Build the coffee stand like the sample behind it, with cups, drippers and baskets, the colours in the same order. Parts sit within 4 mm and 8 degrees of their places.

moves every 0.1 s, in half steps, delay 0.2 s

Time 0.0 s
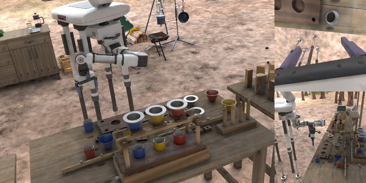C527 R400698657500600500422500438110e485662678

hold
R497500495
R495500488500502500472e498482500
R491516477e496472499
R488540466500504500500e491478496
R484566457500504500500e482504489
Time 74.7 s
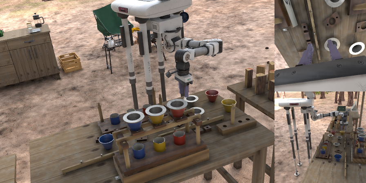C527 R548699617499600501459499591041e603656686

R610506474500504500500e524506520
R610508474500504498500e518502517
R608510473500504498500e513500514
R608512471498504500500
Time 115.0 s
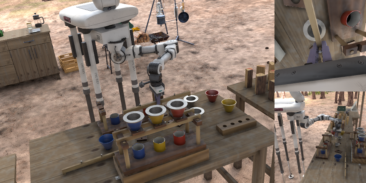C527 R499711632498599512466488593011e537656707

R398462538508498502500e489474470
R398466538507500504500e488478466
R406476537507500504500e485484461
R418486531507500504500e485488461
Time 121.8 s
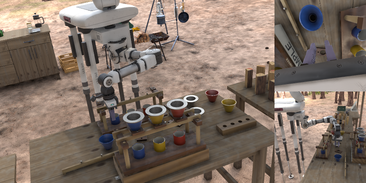C527 R437714593500600501465499594025e503654654

R458548411
R460550414
R463552425
R469552435
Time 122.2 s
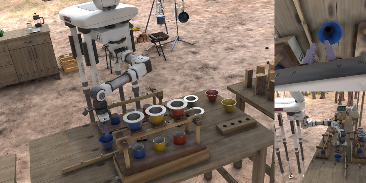C527 R428724574500600501465499594025e485661643

R478548449
R482544463498498500500
R492536475
R497526487498500500500e486508499
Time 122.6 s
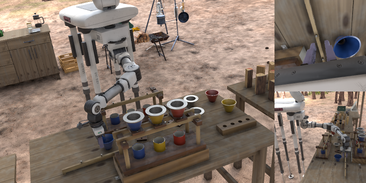C527 R422734563500600501464499593025e471668638

R499514496
hold
R500502500
hold
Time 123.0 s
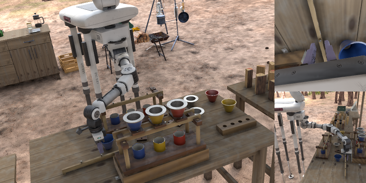C527 R422737561500600500464500593025e469669638

hold
R500506498
R500514498
R498526500
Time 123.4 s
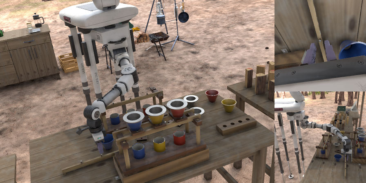C527 R422738561500600500464500593025e469669638

R498536500
R500542500
R500544500
R500534498
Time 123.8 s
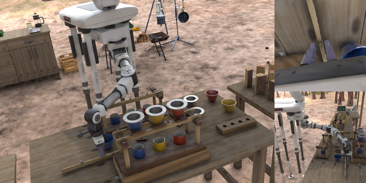C527 R422745561500600500464500593025e467673638

R500524500500500500475
R500512500
R500506500
hold
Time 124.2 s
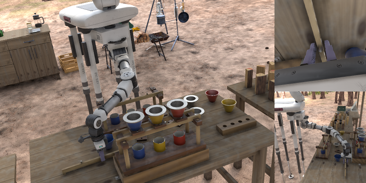C527 R422751561500600500464500593025e466677638

hold
hold
R500488500e504486501
R500474500
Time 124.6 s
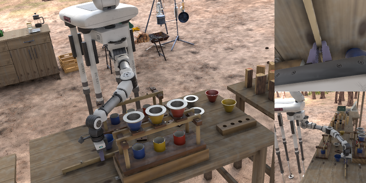C527 R422751561500600500464500593011e466677638

R502458500
R500448502
R500430500
R498412500
